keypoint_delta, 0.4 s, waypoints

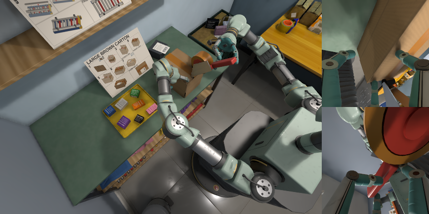R 236 567 486, -51 8 -86, 74 55 -39, 81, tips 0 10 123, 38 34 147, -71 48 145. L 63 775 525, 36 87 33, -28 -24 93, 105, tips 0 60 146, 52 -30 146, -53 -33 147. Base. Camera 1782, -4 91 40, 100 5 0

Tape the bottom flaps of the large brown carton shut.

R520512479513511493486504511t500515481i493476498m501480503 L501507504500506484490499511t500500500i500500500m509505500 B500500500
